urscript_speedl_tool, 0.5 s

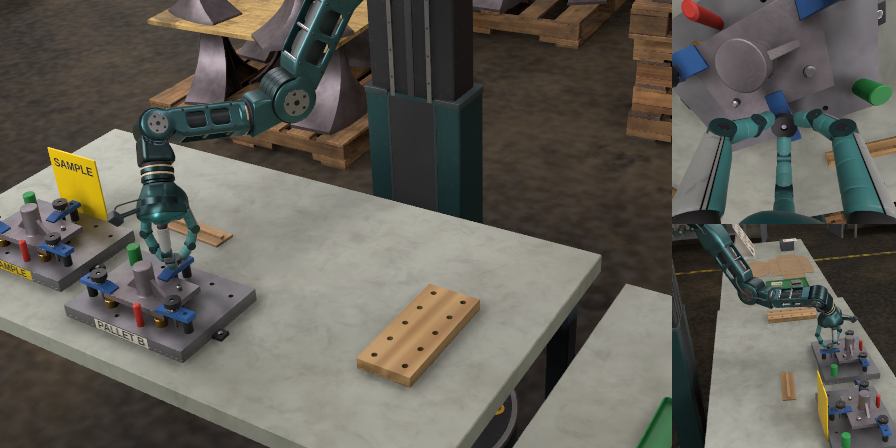R -382 994 1554, 1 100 1, -6 0 100, 25, tips 0 -21 152, 19 11 152, -17 10 152. Base. Camera 1080, -4 52 85, 100 8 0

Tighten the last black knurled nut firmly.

speedl(in_tool([0.000, -0.001, 0.000, 0.01, -0.01, 0.90]), a=5)
rq_move(237)
set_thumb([0.000, 0.000, 0.000])
set_index([0.001, 0.000, 0.001])
set_middle([-0.006, 0.005, 0.005])
set_base([0.000, 0.000, 0.000])
